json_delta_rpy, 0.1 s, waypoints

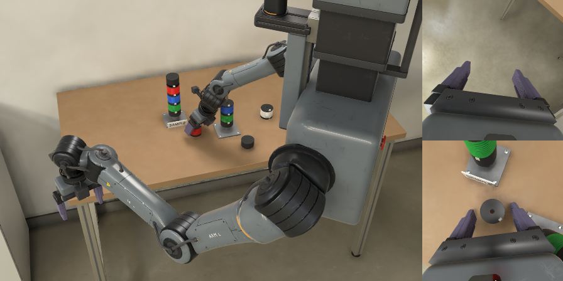R 578 -544 858, 42 -16 -89, -37 -93 -1, 78. L 620 139 1094, 6 -5 -100, -56 -83 0, 94. Base. Camera -82 923 2198, 28 -70 -66, -93 -37 -1

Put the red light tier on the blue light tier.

{"right": {"position": {"x": 2.9, "y": -2.2, "z": -9.8}, "rotation": {"roll": -0.2, "pitch": 0.0, "yaw": 0.4}, "grip": 0.40}, "left": {"position": {"x": -0.2, "y": -0.3, "z": 0.2}}, "base": {"forward": 0.1, "left": 0.0, "turn_left": 0.0}}
